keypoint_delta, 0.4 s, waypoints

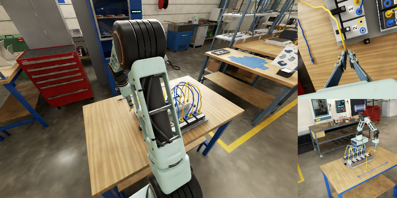R -120 518 554, 14 99 9, 47 2 -88, 9. Base. Head -29 40. Camera 659, 0 64 77, 100 0 0

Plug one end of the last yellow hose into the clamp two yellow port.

R567506439574460556573459576 B500499500 E501500
